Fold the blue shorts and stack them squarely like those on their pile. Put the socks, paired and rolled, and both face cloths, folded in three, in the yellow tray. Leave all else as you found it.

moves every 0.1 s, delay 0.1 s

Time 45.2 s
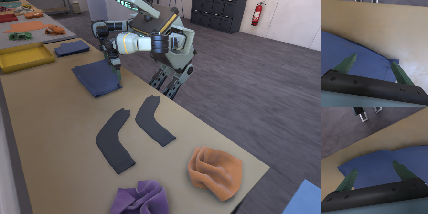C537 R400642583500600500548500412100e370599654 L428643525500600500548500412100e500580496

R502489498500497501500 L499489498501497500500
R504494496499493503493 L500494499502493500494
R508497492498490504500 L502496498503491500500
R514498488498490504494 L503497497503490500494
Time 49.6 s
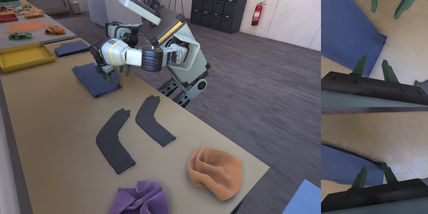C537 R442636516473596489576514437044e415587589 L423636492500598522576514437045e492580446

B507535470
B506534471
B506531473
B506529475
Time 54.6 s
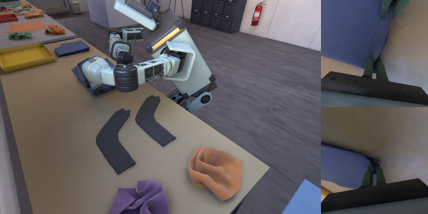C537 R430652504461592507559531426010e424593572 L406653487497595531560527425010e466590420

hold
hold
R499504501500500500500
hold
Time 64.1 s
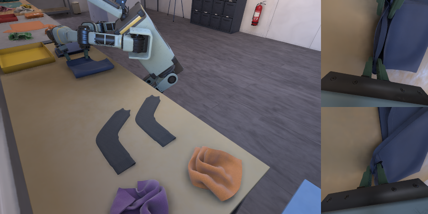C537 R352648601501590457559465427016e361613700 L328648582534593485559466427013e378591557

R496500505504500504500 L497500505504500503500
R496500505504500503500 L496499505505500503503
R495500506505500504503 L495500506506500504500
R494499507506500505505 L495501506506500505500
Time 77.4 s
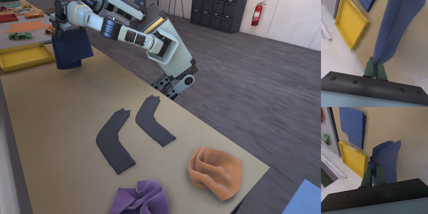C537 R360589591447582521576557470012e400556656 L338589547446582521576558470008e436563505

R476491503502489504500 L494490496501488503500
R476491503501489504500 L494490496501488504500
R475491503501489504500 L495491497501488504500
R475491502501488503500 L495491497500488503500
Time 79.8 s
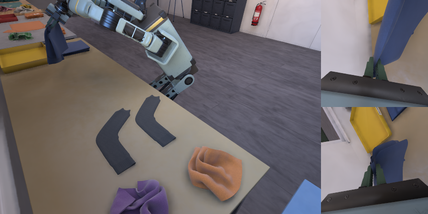C537 R319575592431569480567572519011e394563666 L330575544431569480567572519008e433556519

B500493502
B501491503
B501490504
B501488504
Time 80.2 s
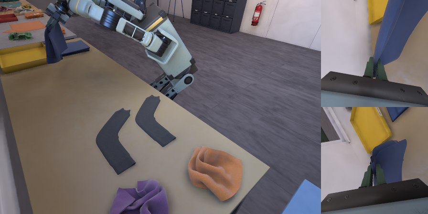C537 R319575593431569480566572519011e393563668 L329575545431569480566572519008e433556521

B502486505
B502483506
B502481506
B502480507
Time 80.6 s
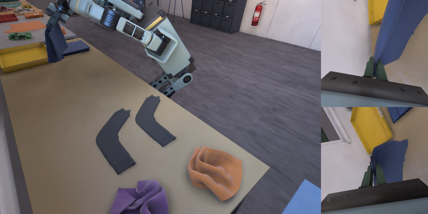C537 R317575596431569479566572521011e390563672 L328575548431569479566572521008e432556526

B502479508
B502477508
B502475508
B503473509
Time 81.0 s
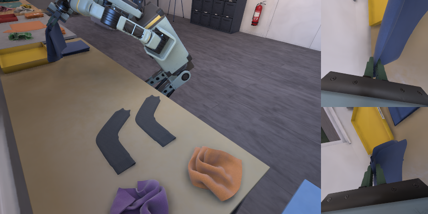C537 R314575600432569477566572522011e386563678 L326575553432569477566572522008e431556533

B503472510
B503471511
B503470511
B503468511
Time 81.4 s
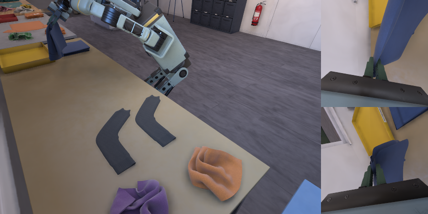C537 R310575606432569475565572524011e380563686 L324575559432569475565572524008e429556542

B504466511
B504466512
B504465512
B504464513
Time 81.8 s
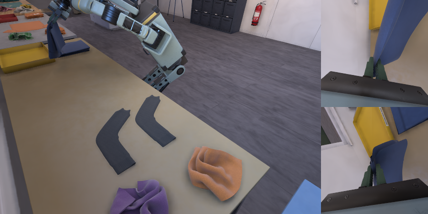C537 R305575614433569473564572526011e372563695 L321575567433569473564572526008e427556553

B504463513
B504462513
B504461513
B504461513
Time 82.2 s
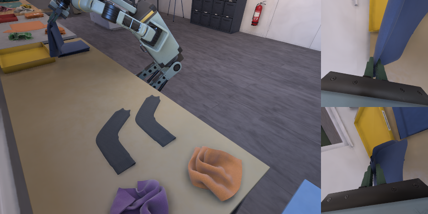C537 R300575621434569470563572529011e363563705 L317575575434569470563572529008e423556566

B504461514
B504460514
B504460514
B504460514
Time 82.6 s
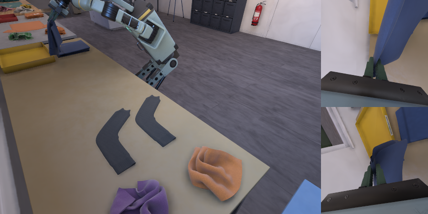C537 R294575628436569467562572531011e353563715 L313575583436569468562572531008e419556579

B504460514
B505459514
B505459514
B504460514
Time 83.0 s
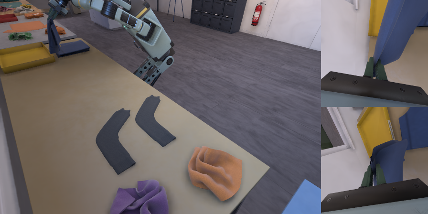C537 R287575636437569465560572534010e343563726 L308575592437569465560572534008e415556592

B504461514
B504461514
B504461514
B504462513
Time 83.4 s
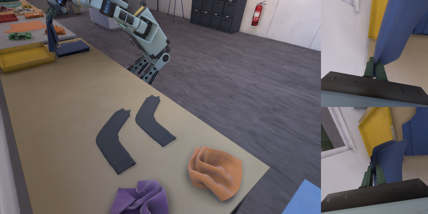C537 R280575643439569462559572536010e332563735 L303575600439569462559572536008e410556604

B504463513
B504463513
B504464512
B504465512
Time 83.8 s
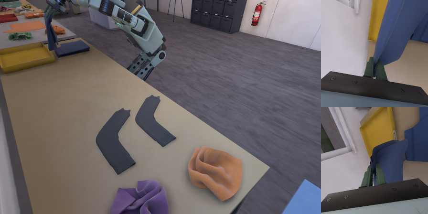C537 R273575650440569459557572539010e321563744 L298575607440569460557572539008e404556616

B503466512
B503467512
B503469511
B503470510
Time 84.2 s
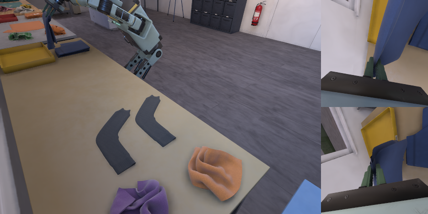C537 R267575655442569458556572541010e312563751 L294575613441569458556572541008e399556627

B503472510
B503473509
B503474509
B503476508
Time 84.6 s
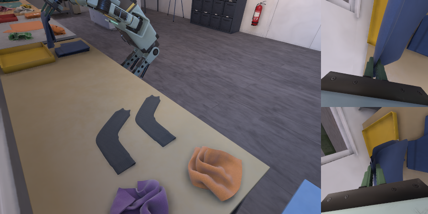C537 R262575660443569456555572542010e303563757 L289575619443569456555572542008e394556635

B502478508
B502479507
B502481507
B502483506
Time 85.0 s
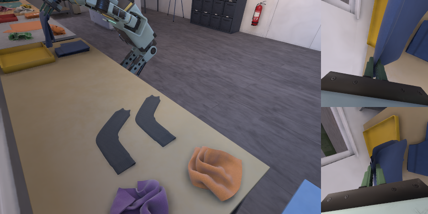C537 R257575664444569454554572544010e296563762 L285575624444569454554572544008e390556642

B501485505
B501487504
B501488504
B501490504
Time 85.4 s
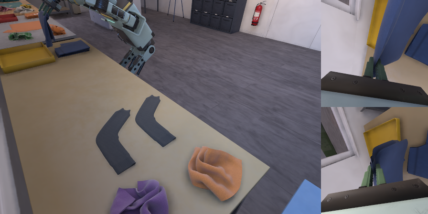C537 R253575666445569453553572545010e291563765 L283575627445569454553572545008e387556647

B501492503
B501495502
B500497501
hold
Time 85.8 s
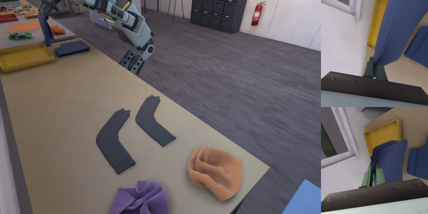C537 R252575667446569453552572545010e289563766 L281575628445569453553572545008e386556649

hold
hold
hold
R500500500500500500500 L500500500
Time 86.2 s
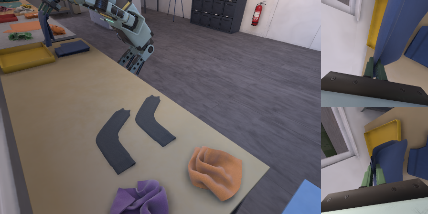C537 R252575667446569453552572545010e289563766 L281575628445569453552572545008e386556649

hold
hold
hold
hold
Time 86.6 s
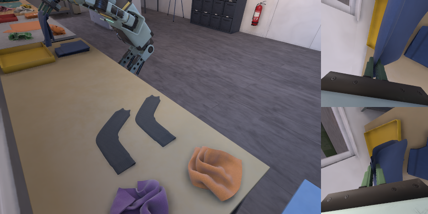C537 R252575667446569453552572545010e289563766 L281575628445569453552572545008e386556649

hold
R501503503 L502503501
R502507505500501500500 L503507502
R503511506 L503510504
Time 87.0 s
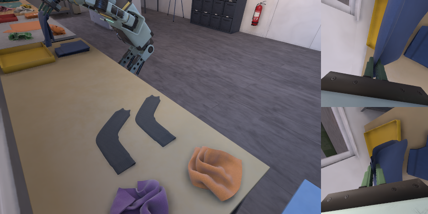C537 R252575668446569452552572546010e288563767 L281576629445569453552572545008e386556649

R503513506 L504512505
R503515507 L504514505
R504516507 L505516505e504507491
R504517507 L506517506e503511489
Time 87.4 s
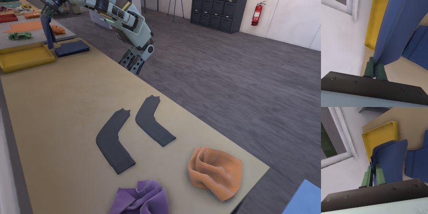C537 R254581670445569453552572545010e286565770 L283581631445569453552572545008e388557647

R505517507 L506517506e503509490
R506516508 L506516506
R506516508 L507515506
R506516508 L508515506
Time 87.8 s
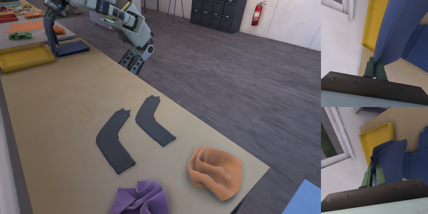C537 R256588673445569453552572545010e283568774 L285588634445569453552572545008e390561643

R507514507 L508515506
R508514508 L509515507500500499500
R509515508 L510514507
R510515509e497502509 L511514507
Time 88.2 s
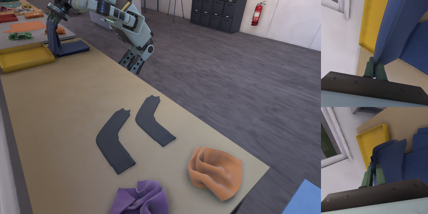C537 R259594676445569453552572545010e281570778 L288594637445569453552572545008e392562640

R510514509e498500508 L511515508
R511514509 L511515508
R511515510 L511514508
R511515510 L512515508
